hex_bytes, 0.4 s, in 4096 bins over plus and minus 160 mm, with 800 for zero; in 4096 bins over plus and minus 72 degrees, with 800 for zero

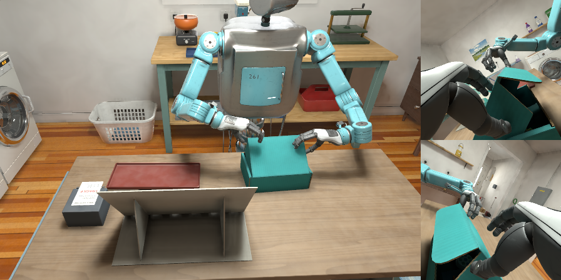R 150 630 916, 55 83 8, 76 -46 -45, 62, tips 15 8 124, 22 85 125, 4 85 126. L 351 675 922, -68 73 7, 71 64 27, 62, tips 15 -9 125, 21 -86 125, 4 -85 125. Base. Camera 1592, 0 57 82, 100 0 0

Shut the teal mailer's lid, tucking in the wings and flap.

A1391593B8936A3AE359F8008008008008008008008008008008008008008008005AF8008008007FE80D806800800800800800800
